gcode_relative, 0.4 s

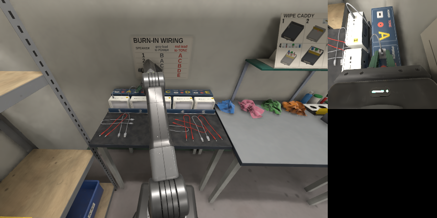R 787 265 130, -2 70 -71, 100 3 0, 19. Base. Head 3 38. Camera -81 5 623, 79 4 -62, 5 -100 0

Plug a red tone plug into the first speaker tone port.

G91 G1 X2.0 Y-49.4 Z56.6 A-5.9 B-0.2 C0.0 S19.4
